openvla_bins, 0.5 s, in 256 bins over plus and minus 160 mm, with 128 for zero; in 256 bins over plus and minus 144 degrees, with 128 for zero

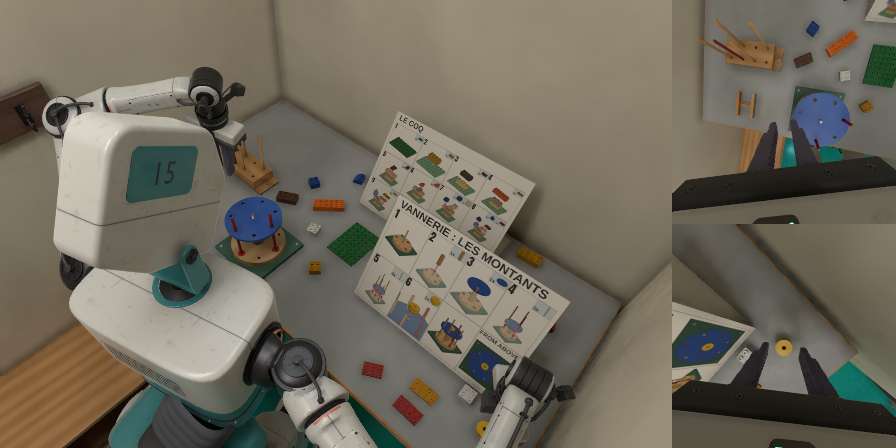R 317 420 931, 0 64 77, -14 76 -63, 56. L -280 -142 1120, -7 52 85, 89 42 -18, 25. Base. Camera 1812, 0 -64 -77

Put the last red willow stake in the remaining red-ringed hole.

128 128 128 128 128 128 112 108 43 199 126 120 120 49 128 128 128
